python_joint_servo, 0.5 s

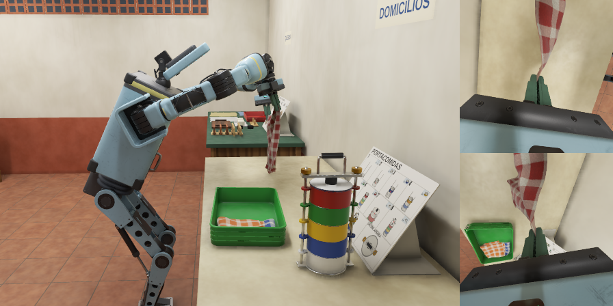R joints 141 15 -92 67 88 -102 -56, 620 -128 366, 30 -22 -93, 93 30 23, 2. L joints 130 24 -90 69 107 -83 -50, 626 105 285, 13 -29 -95, -99 7 -15, 2. Torso joints 412. Base. Camera 269 -1713 580, 8 96 -25, 100 -9 0
right.servo_j([2.459, 0.257, -1.614, 1.177, 1.544, -1.780, -0.981])
right.gripper.move(0.002)
left.servo_j([2.276, 0.420, -1.569, 1.202, 1.860, -1.449, -0.865])
left.gripper.move(0.002)
torso.move(0.412)
base.move(0.000, 0.000, 0.000)

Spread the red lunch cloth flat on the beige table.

right.servo_j([2.403, 0.231, -1.616, 1.036, 1.522, -1.742, -0.901])
right.gripper.move(0.000)
left.servo_j([2.360, 0.266, -1.638, 1.001, 1.745, -1.549, -0.878])
left.gripper.move(0.000)
